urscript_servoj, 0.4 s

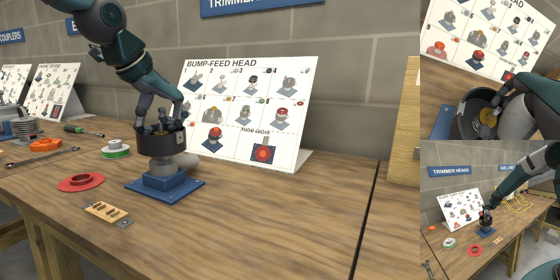R joints -13 20 111 14 15, 591 148 119, -6 15 -99, 100 2 -6, 21, tips 16 21 108, 17 70 108, 6 44 66. Torso joints 609. Base. Camera 394 -363 263, 50 82 -29, 85 -53 -2
servoj([-0.2286, 0.3568, 1.9445, 0.2394, 0.2626])
rq_move(198)
set_thumb([0.016, 0.021, 0.108])
set_index([0.017, 0.070, 0.108])
set_middle([0.006, 0.044, 0.066])
set_torso([0.609])
set_base([0.000, 0.000, 0.0000])

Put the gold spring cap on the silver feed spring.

servoj([-0.2280, 0.3110, 1.9195, 0.3110, 0.2624])
rq_move(196)
set_thumb([0.016, 0.021, 0.107])
set_index([0.016, 0.073, 0.108])
set_middle([0.006, 0.044, 0.069])
set_base([0.000, 0.000, -0.0001])
